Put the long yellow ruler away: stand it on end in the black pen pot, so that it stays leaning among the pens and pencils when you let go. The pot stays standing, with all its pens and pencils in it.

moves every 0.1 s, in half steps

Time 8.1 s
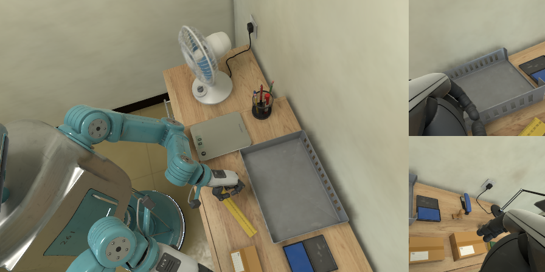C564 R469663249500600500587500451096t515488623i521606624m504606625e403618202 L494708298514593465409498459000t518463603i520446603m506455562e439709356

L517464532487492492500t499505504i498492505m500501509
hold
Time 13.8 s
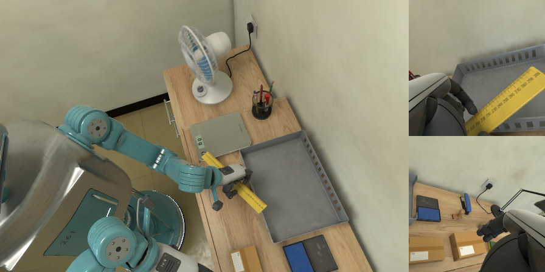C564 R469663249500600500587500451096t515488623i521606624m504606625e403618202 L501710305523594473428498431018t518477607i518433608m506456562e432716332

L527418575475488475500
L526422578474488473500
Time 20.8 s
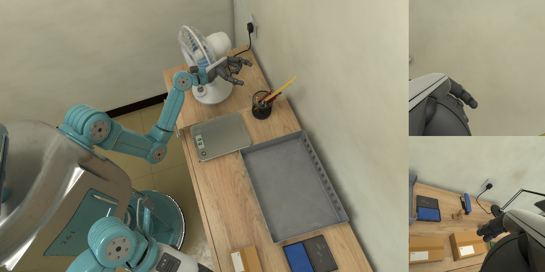C564 R469663249500600500587500451096t515488623i521606624m504606625e403618202 L510690400591511460461494408049t515497624i515409625m506456574e419721345

hold
hold
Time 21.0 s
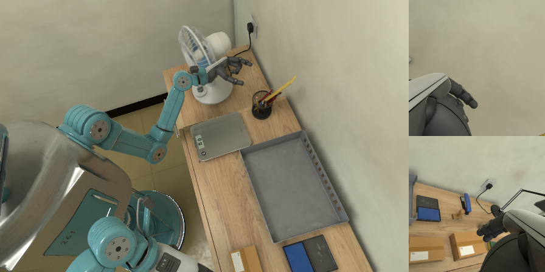C564 R469663249500600500587500451096t515488623i521606624m504606625e403618202 L510690400591511460461494408049t515497624i515409625m506456574e419721345

hold
hold
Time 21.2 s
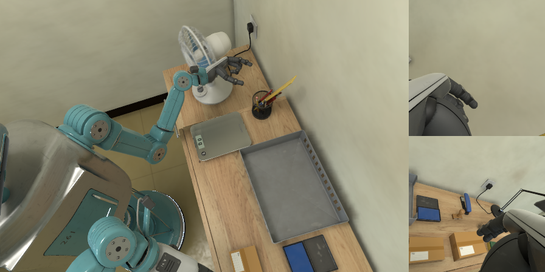C564 R469663249500600500587500451096t515488623i521606624m504606625e403618202 L510690400591511460461494408049t515497624i515409625m506456574e419721345

done
